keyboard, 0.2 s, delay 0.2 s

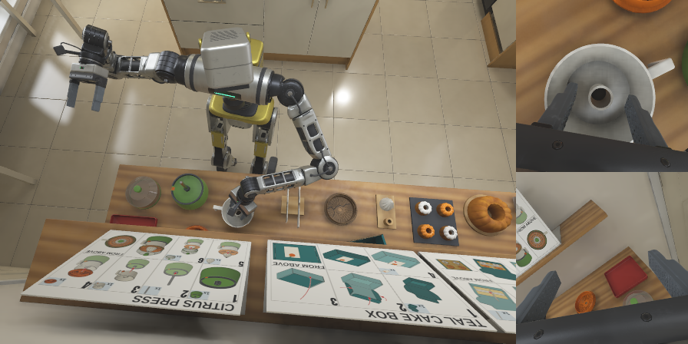R -541 734 462, -21 33 -92, -89 32 32, 110. L -90 1135 207, -28 93 -23, -65 0 76, 60. Base. Camera 1222, 0 95 32, 100 0 0

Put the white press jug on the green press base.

L> a1 f14 s1
